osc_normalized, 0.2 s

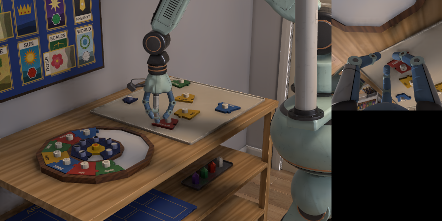R 438 176 66, -1 1 -100, 53 -85 -1, 31, tips 0 -24 147, 21 12 146, -20 12 147. Base. Camera -548 1357 707, 58 -72 -37, -78 -62 -1

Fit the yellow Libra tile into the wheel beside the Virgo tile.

[0.053, -0.337, 0.000, 0.000, -0.015, 0.011, 0.56, 0.000, 0.000, 0.000, 0.000, 0.000, 0.000, 0.000, 0.000, 0.000, 0.000, 0.000, 0.000]
